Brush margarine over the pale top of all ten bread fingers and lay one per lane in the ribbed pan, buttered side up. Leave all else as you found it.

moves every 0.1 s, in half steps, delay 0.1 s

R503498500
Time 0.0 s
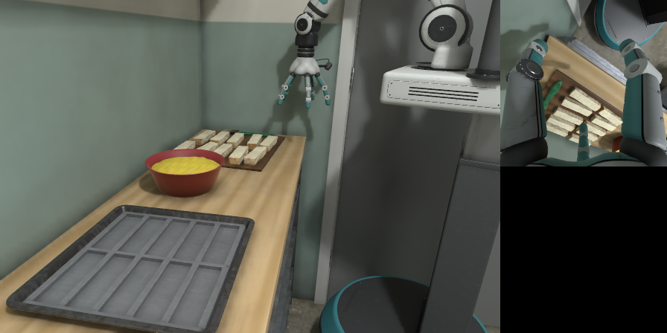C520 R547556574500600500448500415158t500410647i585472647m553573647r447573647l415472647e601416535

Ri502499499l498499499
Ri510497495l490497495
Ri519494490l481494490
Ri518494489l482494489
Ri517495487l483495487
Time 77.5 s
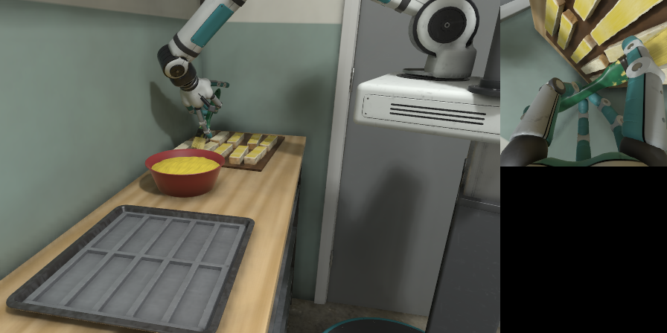C520 R467561539529564571408500538018t500483647i589471645m510513647r489514647l404469642e525455473

R516526534
R521508544
R526498547
R526496550
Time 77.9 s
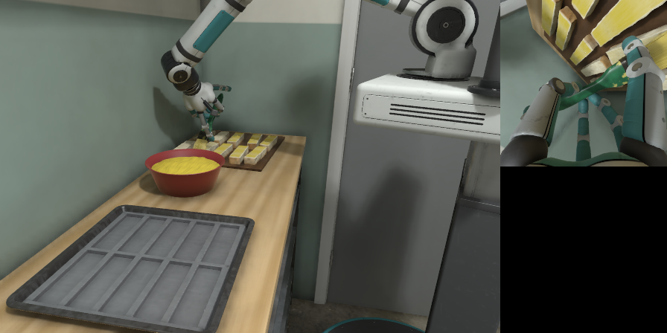C520 R470564547530564571408500539018t500483647i589471645m510513646r489514647l404469642e525457478

R526498553
R525498555
R526498556
R525498555
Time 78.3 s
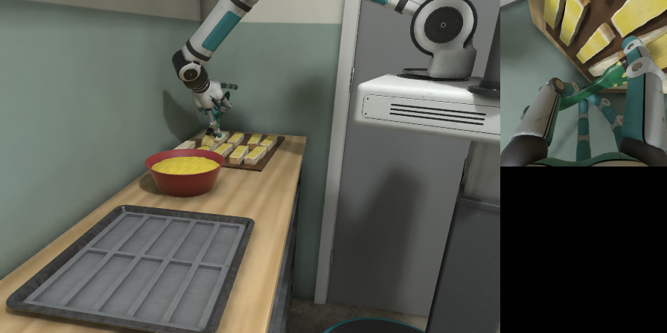C520 R475564559530565570408500539018t500483647i589471645m510513646r489514647l404469642e528457484

R523498550
R519496539
R507482511
R491470480
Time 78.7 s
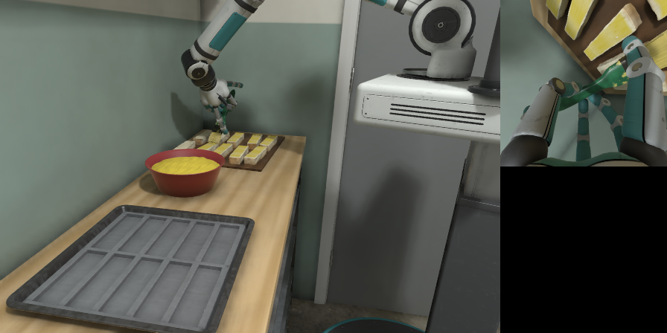C520 R478563567530565570408500539018t500483647i589471645m510513647r489514647l404469642e530456487

R461474449502494504500
R436486433502488507500
R423492427502484507500
R420498428504484508500
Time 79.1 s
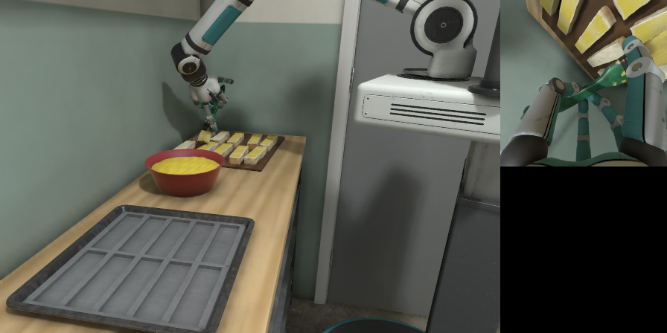C520 R466559554522564573405496531018t500483647i589471645m510513647r489514647l404469642e527455479

R423504427504484508500
R430508434502486507500
R459516468501490506500
R492524506
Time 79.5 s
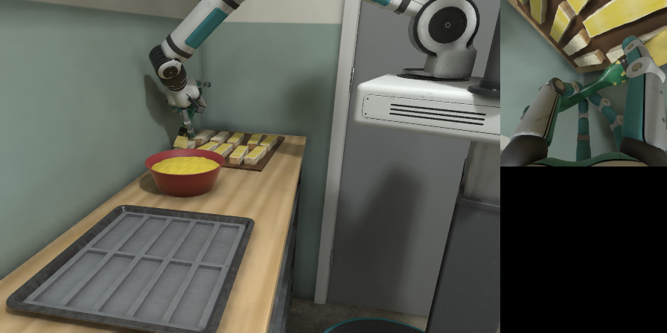C520 R451562541511564576403491522018t500483647i589471645m510513647r489514647l404469642e523459472

R510516535
R514504546
R516500553
R516498555
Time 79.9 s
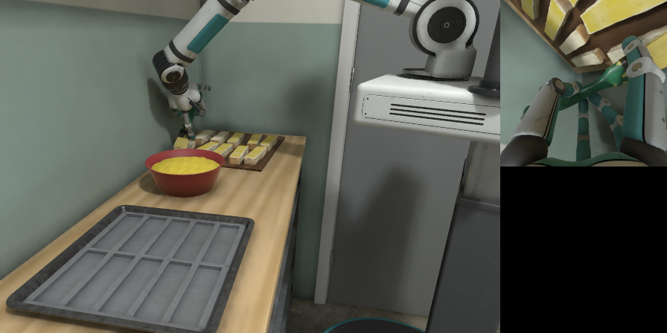C520 R453564551511564576403491522018t500483647i589471645m510513646r489514647l404469642e523461477

R517498558
R517498558
R517498561
R517496558
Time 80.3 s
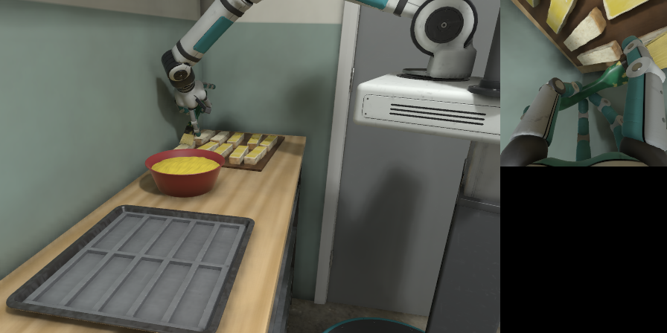C520 R456564563511564576403491522018t500483647i589471645m510513646r489514647l404469642e525463483

R516498553
R512496542
R504478508
R496460476
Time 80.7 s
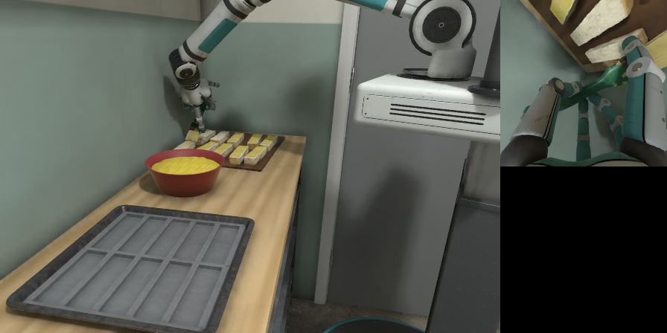C520 R457562570511564576403491522018t500483647i589471645m510513647r489514647l404469642e526463487

R496466473
hold
hold
hold
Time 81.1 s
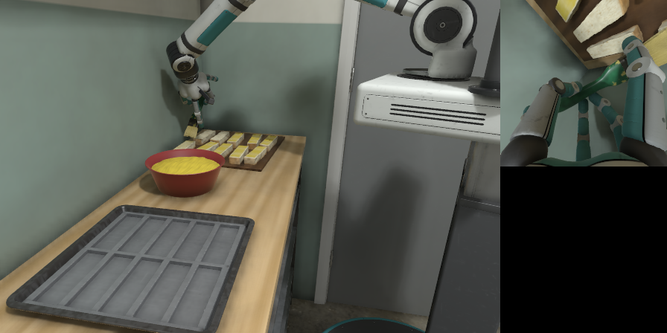C520 R457558567511564576403491521018t500483647i589471645m510513647r489514647l404469642e527460485

R501486462504494498500
R499476421508486496500
R497468398511482496500
R496470395509480495500
